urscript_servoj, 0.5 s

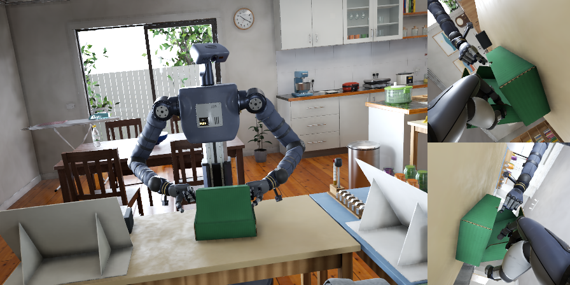R joints -10 35 -24 112 97 -28 -147, 438 -90 94, 88 34 -34, -32 94 10, 38, tips 15 8 124, 15 79 126, 6 43 71, -10 41 62, -21 39 56. L joints -14 38 -17 110 105 -27 -166, 459 152 94, 94 -25 -21, 27 96 7, 0, tips 15 -37 123, 17 -50 122, 7 -45 61, -10 -43 56, -22 -42 51. Torso joints 753. Base. Camera 1801 111 659, -98 -6 -21, -4 99 -9
servoj([-0.1814, 0.6110, -0.4127, 1.9598, 1.6909, -0.4952, -2.5686]) # right
rq_move(154) # right
set_thumb([0.015, 0.008, 0.124]) # right
set_index([0.015, 0.079, 0.126]) # right
set_middle([0.006, 0.043, 0.071]) # right
set_ring([-0.010, 0.041, 0.062]) # right
set_little([-0.021, 0.039, 0.056]) # right
servoj([-0.2367, 0.6566, -0.3018, 1.9198, 1.8373, -0.4756, -2.8919]) # left
rq_move(255) # left
set_thumb([0.015, -0.037, 0.123]) # left
set_index([0.017, -0.050, 0.122]) # left
set_middle([0.007, -0.045, 0.061]) # left
set_ring([-0.010, -0.043, 0.056]) # left
set_little([-0.022, -0.042, 0.051]) # left
set_torso([0.753])
set_base([0.000, 0.000, 0.0000])

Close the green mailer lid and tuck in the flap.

servoj([-0.1419, 0.8046, -0.4363, 2.0827, 1.5795, -0.4002, -1.9666]) # right
rq_move(164) # right
set_thumb([0.015, 0.012, 0.124]) # right
set_index([0.015, 0.081, 0.126]) # right
set_middle([0.006, 0.043, 0.074]) # right
set_ring([-0.010, 0.041, 0.065]) # right
set_little([-0.022, 0.039, 0.060]) # right
servoj([-0.2305, 0.6591, -0.3089, 1.9134, 1.8340, -0.4793, -2.8839]) # left
set_thumb([0.020, -0.058, 0.115]) # left
set_index([0.022, -0.028, 0.108]) # left
set_middle([0.007, -0.044, 0.063]) # left
set_ring([-0.010, -0.044, 0.055]) # left
set_little([-0.021, -0.042, 0.051]) # left
set_base([0.000, 0.000, 0.0003])
